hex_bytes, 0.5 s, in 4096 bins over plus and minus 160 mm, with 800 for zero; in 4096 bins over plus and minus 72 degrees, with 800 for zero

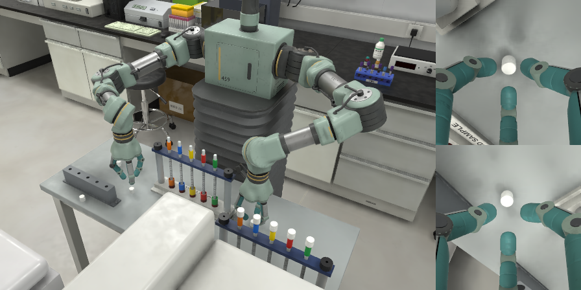R -278 761 916, 0 100 0, 99 0 -15, 29, tips 0 -22 147, 19 11 146, -19 11 146. L 115 791 771, 0 100 0, 52 0 86, 29, tips 0 22 147, 19 -11 147, -19 -11 147. Base. Camera 831, 1 57 82, 100 -1 0

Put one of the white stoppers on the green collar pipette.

7FB7FF8AD800801806CC1800800800800800800800800800800800800800800800CBD800800800800800800800800800800800800
